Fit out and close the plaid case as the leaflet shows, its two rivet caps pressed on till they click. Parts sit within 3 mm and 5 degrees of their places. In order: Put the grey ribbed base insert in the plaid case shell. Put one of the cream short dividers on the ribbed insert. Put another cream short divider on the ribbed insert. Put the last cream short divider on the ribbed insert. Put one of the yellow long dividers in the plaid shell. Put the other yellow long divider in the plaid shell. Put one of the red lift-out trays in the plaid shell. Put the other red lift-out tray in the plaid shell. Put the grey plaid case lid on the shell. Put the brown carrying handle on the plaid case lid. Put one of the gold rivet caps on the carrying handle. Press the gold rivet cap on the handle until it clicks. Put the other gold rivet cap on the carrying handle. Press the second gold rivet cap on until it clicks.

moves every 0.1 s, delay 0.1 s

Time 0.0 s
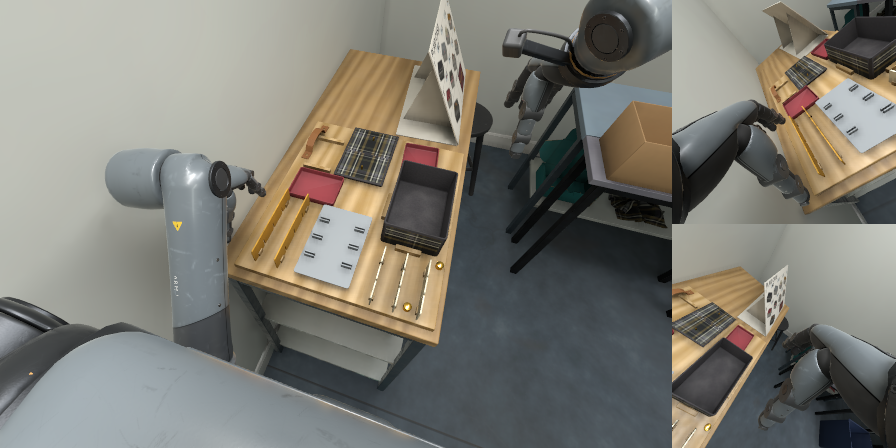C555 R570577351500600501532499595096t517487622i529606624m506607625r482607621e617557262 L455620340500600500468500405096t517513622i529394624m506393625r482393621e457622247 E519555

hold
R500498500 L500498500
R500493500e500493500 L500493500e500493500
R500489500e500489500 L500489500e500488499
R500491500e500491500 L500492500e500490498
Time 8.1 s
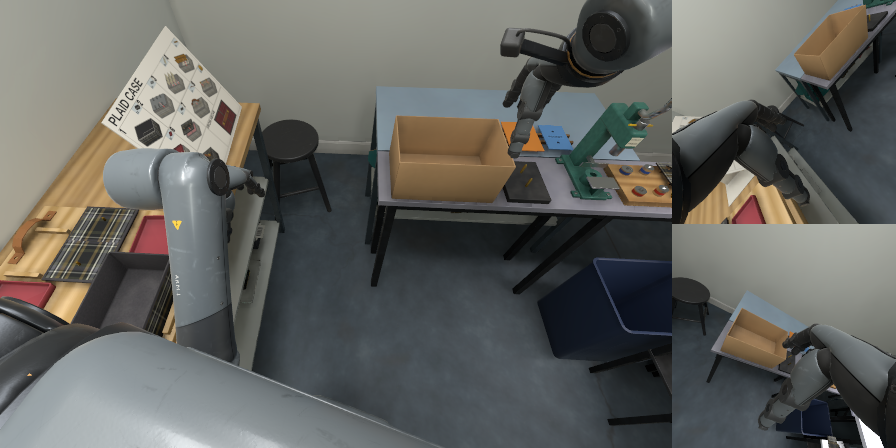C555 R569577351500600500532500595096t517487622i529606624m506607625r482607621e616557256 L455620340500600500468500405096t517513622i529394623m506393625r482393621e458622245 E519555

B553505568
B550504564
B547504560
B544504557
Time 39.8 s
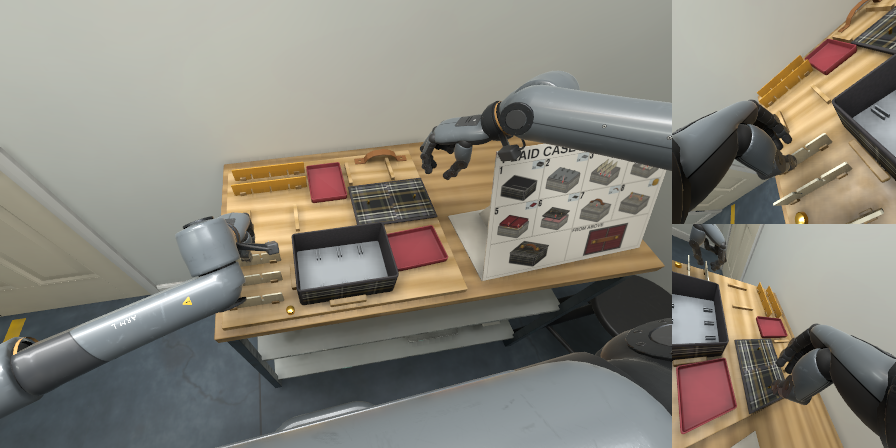C555 R554618368500600501419499558020t517528623i525565625m506565625r487540567e619544282 L453646337499600500518500402018t517471624i525436625m506436625r487460567e391592251 E487555

L500506501
L500512502501500500500
L500515501
L501515500
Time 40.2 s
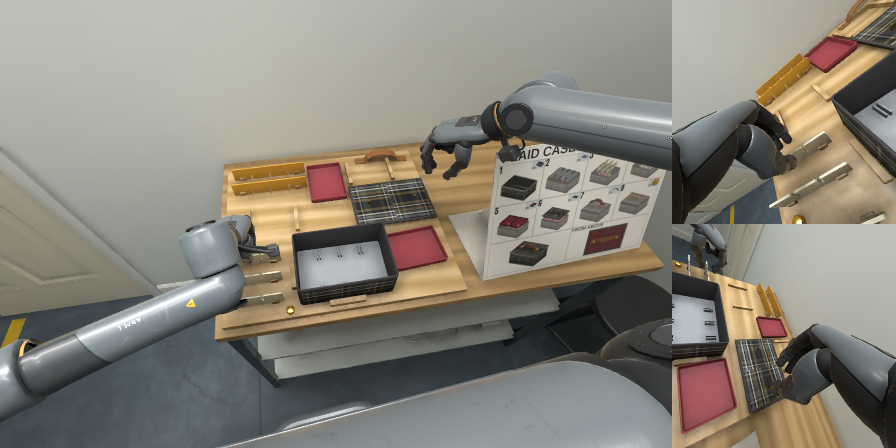C555 R554618368500600501419499558020t517528623i525565625m506565625r487540567e619544282 L453649338499600501518501402018t517471624i525436625m506436625r487460567e391593251 E487555

L500514500
L500511500
L500506500
hold
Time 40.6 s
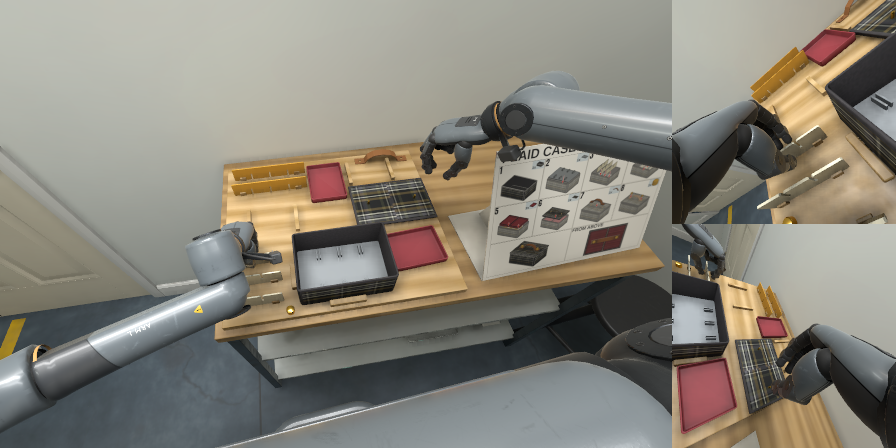C555 R554618368500600501419499558020t517528623i525565625m506565625r487540567e619544282 L453655338499600501518501402018t517471624i525436625m506436625r487460567e393595251 E487555

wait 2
Lt500494500i499505500m500505500
hold
Lt500494500i499506500m500505500
Lt500495500i499506500m500505500
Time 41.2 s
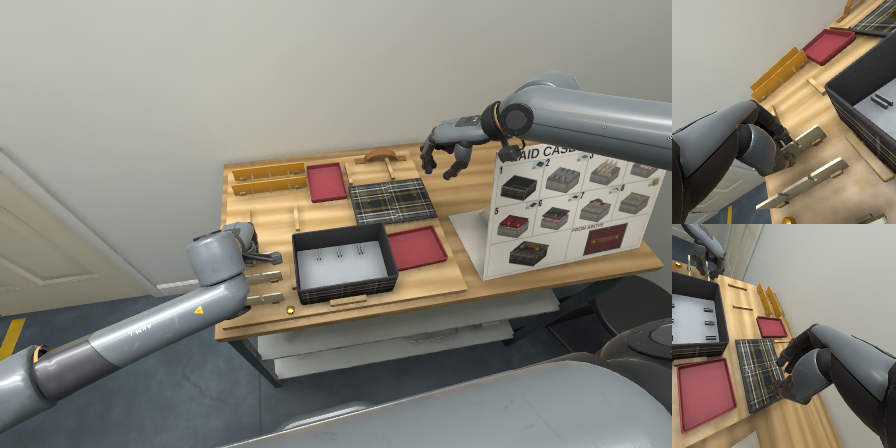C555 R554618368500600501419499558020t517528623i525565625m506565625r487540567e619544282 L453655338499600501518501402010t517467624i525439625m506440625r487460567e393595250 E487555

Lt500495500i499506500m500505500
Lt500495500i499506500m500506500
Lt500497499i500503499m500502499r500500499
Lt501489496i500505497m500504497r500500498
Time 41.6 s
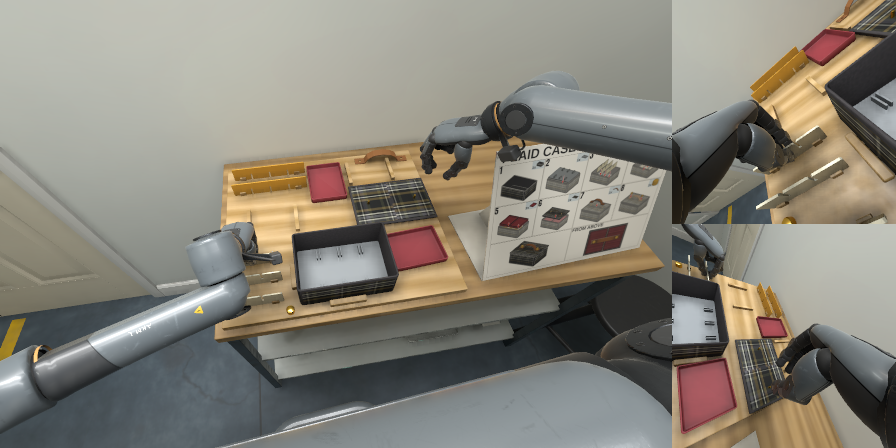C555 R554618368500600501419499558020t517528623i525565625m506565625r487540567e619544282 L453655338499600501518501402000t517462624i524446626m506445626r487460567e393596251 E487555

L500501499t502482493i499508496m500507496r500500497
Lt502481492i499509496m500508496r500500497
R500500500 L500500500t502481492i499511496m500509495r500500497
L500495500r500500497
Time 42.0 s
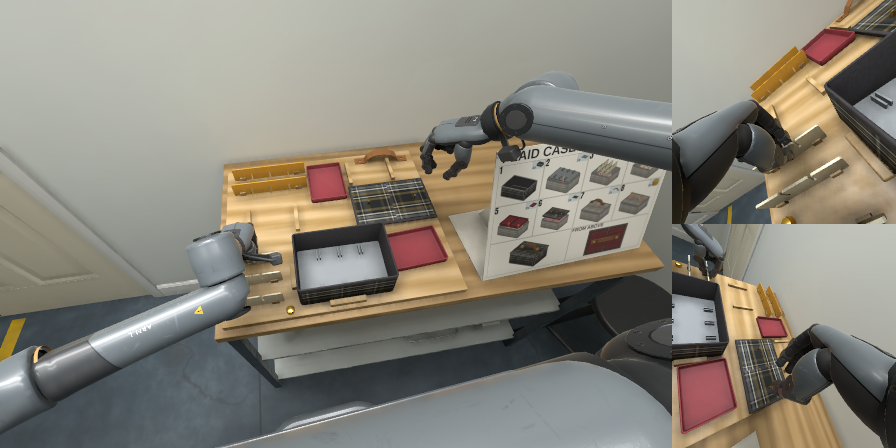C555 R554618368500600501419499558020t517528623i525565625m506565625r487540567e619544282 L453656338499600501518501402000t517460623i524446625m506445624r487460564e393596250 E487555

L500487500r500500497
L500480500t503482493r500500497
L501476500500501500500e494490504
L502474500500505500500m500509496r500499497e491486505
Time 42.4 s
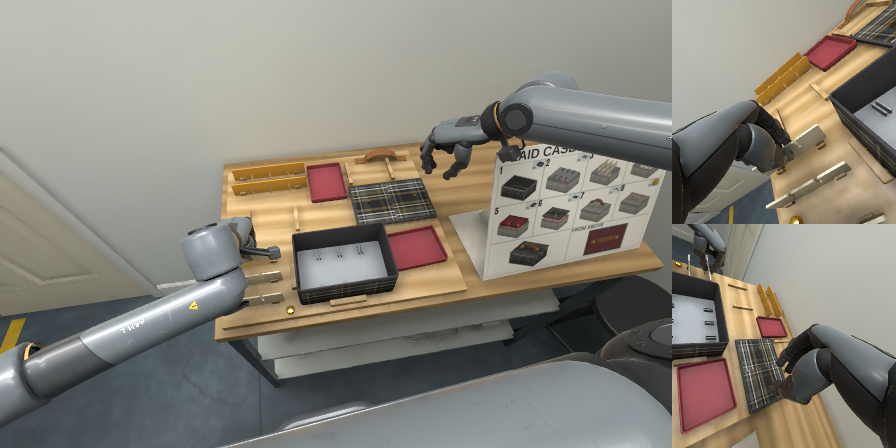C555 R554618368500600501419499558020t517528623i525565625m506565625r487540567e619544282 L453649338499600501518501402000t517460623i524446625m506446624r487460560e392594251 E487555

L505470500500511500500
L508470500500515500500
L511473499499517500500r500499499
L514477498499518500500
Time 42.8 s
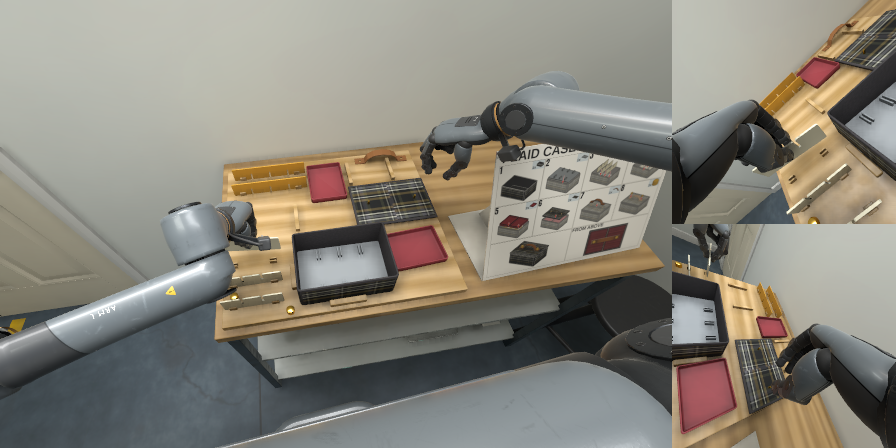C555 R554618368500600501419499558020t517528623i525565625m506565625r487540567e619544282 L456637338499600501500501400000t517460623i524446625m506446624r487459558e388587253 E487555

L517479499500519500500
L519482499500519500500
L520484499500518500500
L522487498500518499500
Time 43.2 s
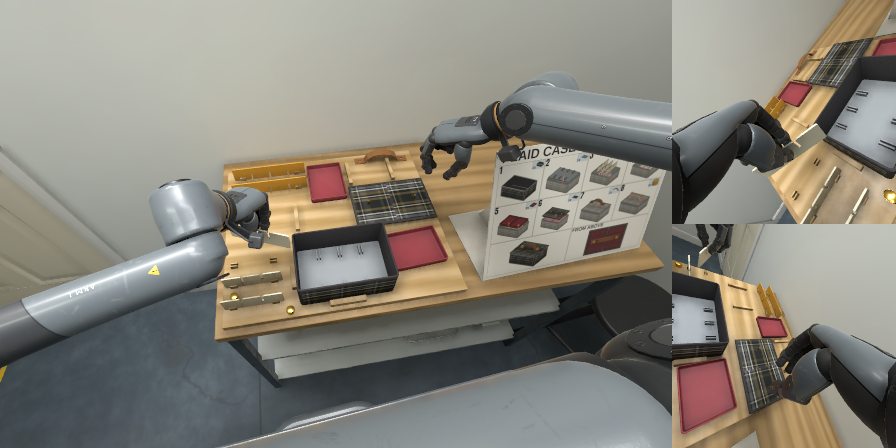C555 R554618368500600501419499558020t517528623i525565625m506565625r487540567e619544282 L464628337499600501471501404000t517460623i524446625m506446624r487458557e386581256 E487555

L524490498500518499500
L525492498500518500500e504490516
L525494498500519500500
L526497498500519499500
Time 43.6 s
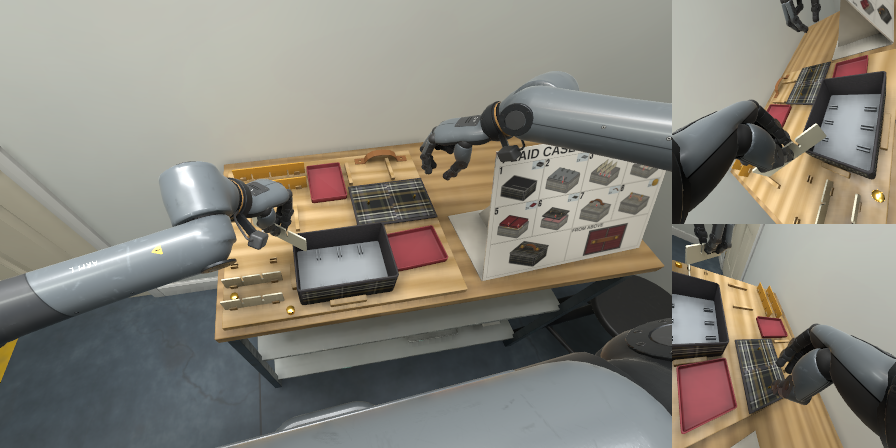C555 R554618368500600501419499558020t517528623i525565625m506565625r487540567e619544282 L474624336499600501446501416000t517460623i524446625m506446624r487458557e387578262 E487555

L526499498500518499500
L525500497500518500500
L525501497500518500500
L525503498500518500500
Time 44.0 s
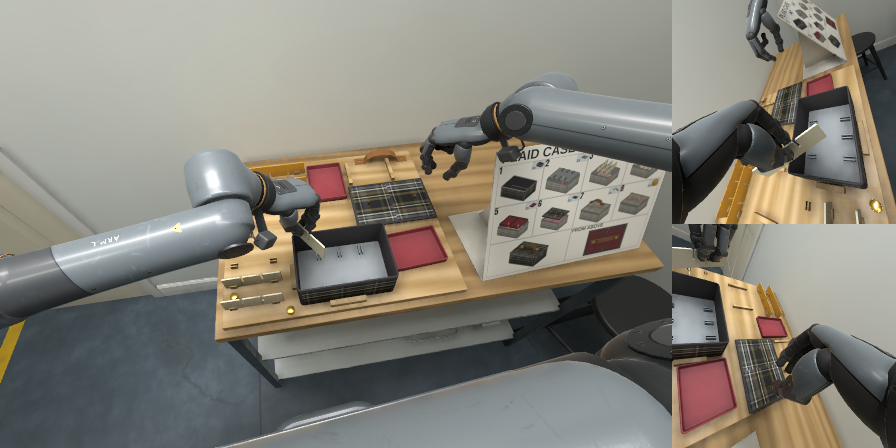C555 R554618368500600501419499558020t517528623i525565625m506565625r487540567e619544282 L486624335500600501424501435000t517460623i524446625m506446624r487458557e391575270 E487555

L525505498500518500500
L523506498500518499500
L522508498500518499500
L520509499500518500500
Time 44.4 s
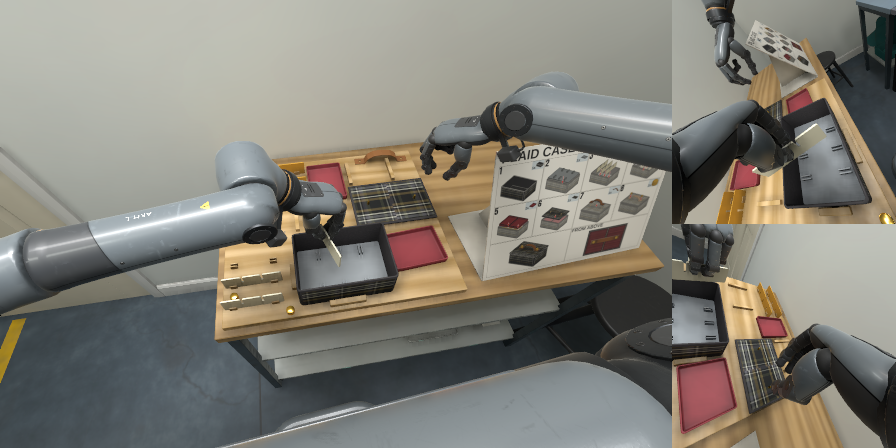C555 R554618368500600501419499558020t517528623i525565625m506565625r487540567e619544282 L496627334500600501409501459000t517460623i524446625m506446624r487458557e397574278 E487555

L517510499500516500500
L513511499500513500500
L509512499500509500500
L505510499500505500500
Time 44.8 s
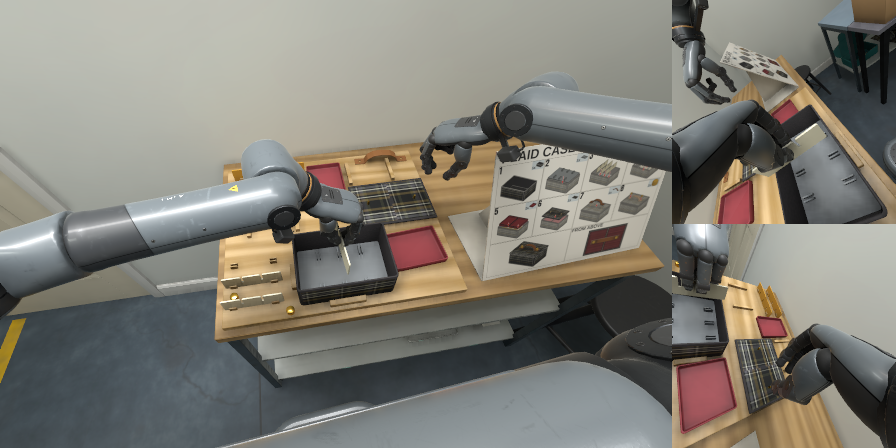C555 R554618368500600501419499558020t517528623i525565625m506565625r487540567e619544282 L503631334500600501402500480000t517460623i524446625m506446624r487458557e403574284 E487555

L502505499
hold
hold
L499503499500502498500
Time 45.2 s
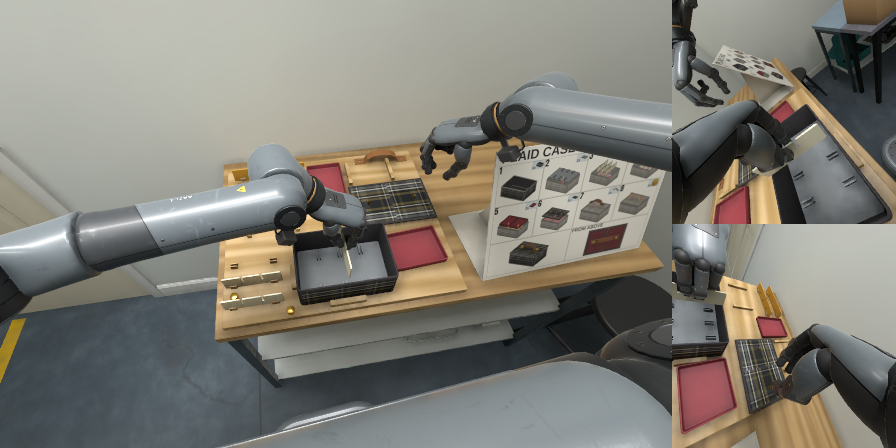C555 R554618368500600501419499558020t517528623i525565625m506565625r487540567e619544282 L505633334500600501401500483000t517460623i524446625m506446624r487458557e405575285 E487555

L498507499499504496500
L498509499499503496500
L498510500
L499513499
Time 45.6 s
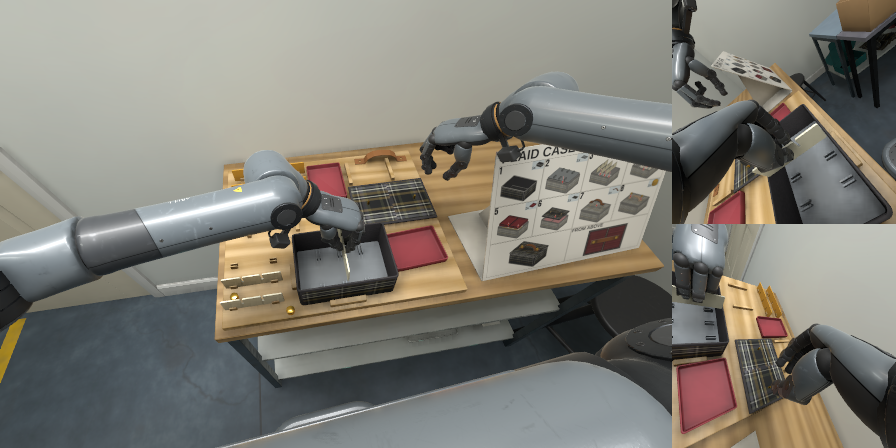C555 R554618368500600501419499558020t517528623i525565625m506565625r487540567e619544282 L504637333505600499401505487000t517460623i524446625m506446624r487458557e405577283 E487555

L500517499
L500521500
L500523500e505507500
L500522500
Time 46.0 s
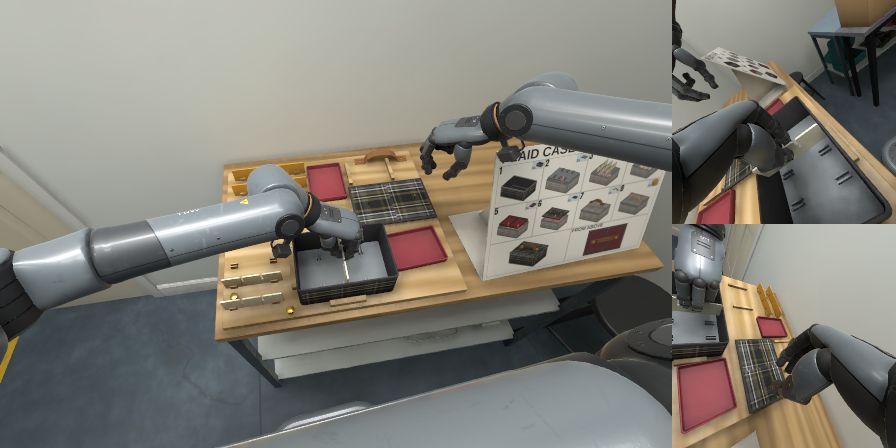C555 R554618368500600501419499558020t517528623i525565625m506565625r487540567e619544282 L504645333505600499401505487000t517460623i524446625m506446624r487458557e406580283 E487555

L500517500
L500509500
hold
hold
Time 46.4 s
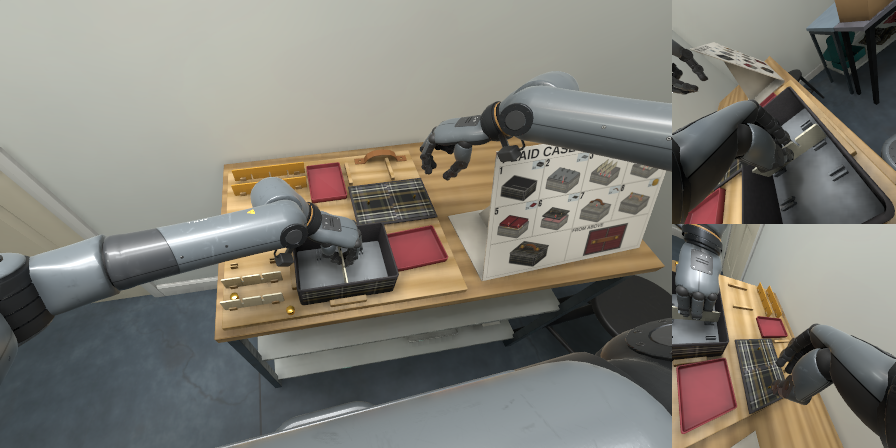C555 R554618368500600501419499558020t517528623i525565625m506565625r487540567e619544282 L504651333505600499401505487000t517460623i524446625m506446624r487458557e408582282 E487555

L500500499
hold
L500502500
L500504500501500500500
L500506499
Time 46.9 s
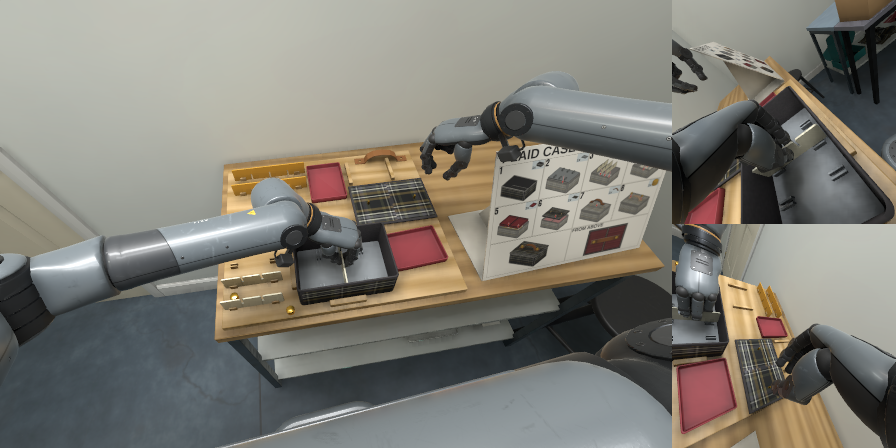C555 R554618368500600501419499558020t517528623i525565625m506565625r487540567e619544282 L504651333505600500401505487000t517460623i524446625m506446624r487458557e408582282 E487555

L500506499
L500505500
L500505500
L500505500
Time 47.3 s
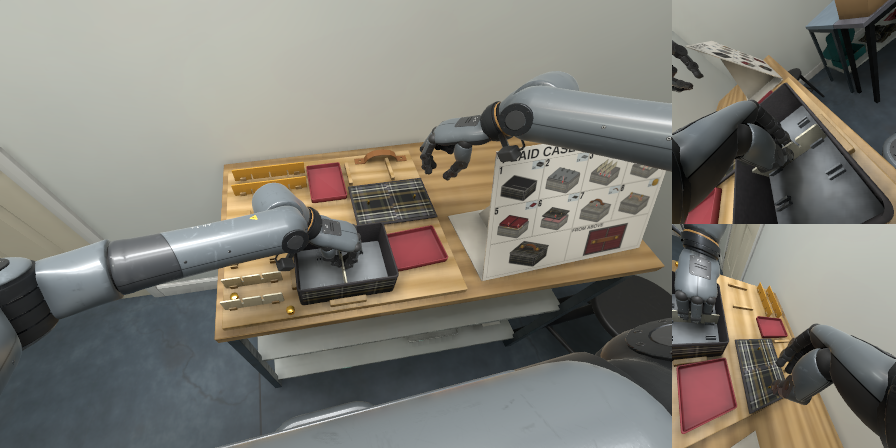C555 R554618368500600501419499558020t517528623i525565625m506565625r487540567e619544282 L504654333505600500401505487000t517460623i524446625m506446624r487458557e408584282 E487555

L500504500
L500500500
hold
hold
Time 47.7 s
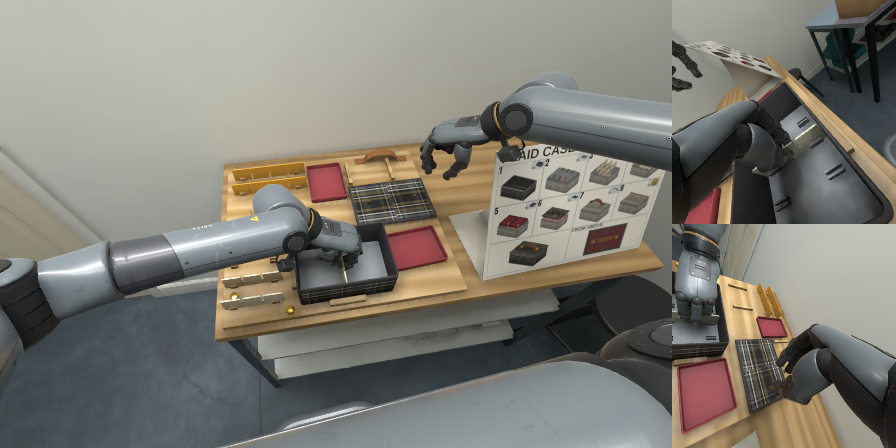C555 R554618368500600501419499558020t517528623i525565625m506565625r487540567e619544283 L504654333505600500401505487000t517460623i524446625m506446624r487458557e409584282 E487555

hold
L499500500
hold
Lt502490496i499507497m500504498
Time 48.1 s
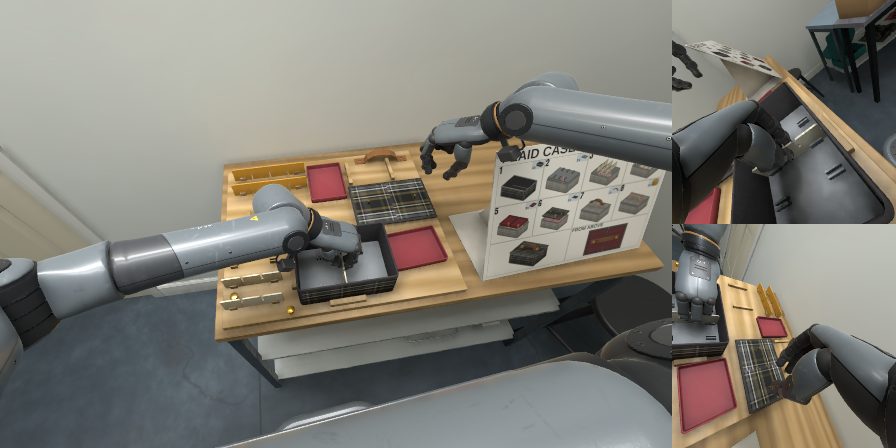C555 R554618368500600501419499558020t517528623i525565625m506565625r487540567e619544282 L504654333505600500401505487000t517460623i524446625m506446624r487458557e409584282 E487555

Lt500499500i500501500m500501500
Lt500501500i500499500m500499500
Lt500501500i500498500m500498500
Lt500501500i500498500m500498500
Lt500502500i500497500m500497500
Lt500506500i501494500m500495500r500501503
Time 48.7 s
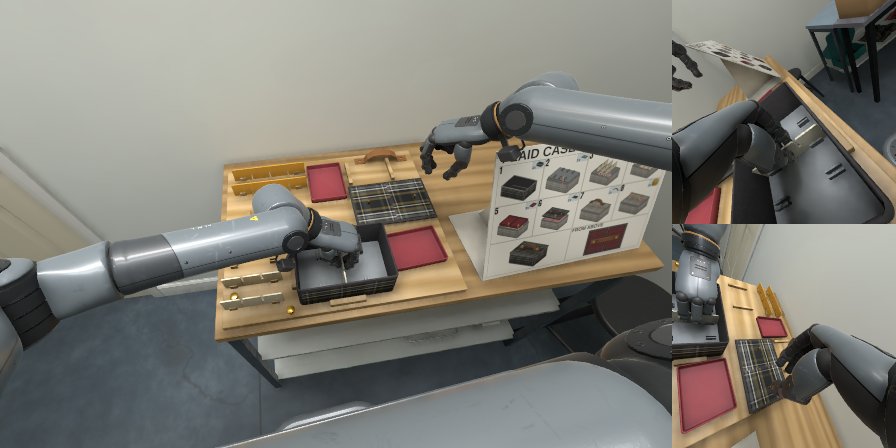C555 R554618368500600501419499558020t517528623i525565625m506565625r487540567e619544282 L504654333505600500401505487003t517463624i524443625m506444625r487458557e409584282 E487555

Lt500505500r500501505
Li500497500m500497500r500502506
Lr500501506
hold
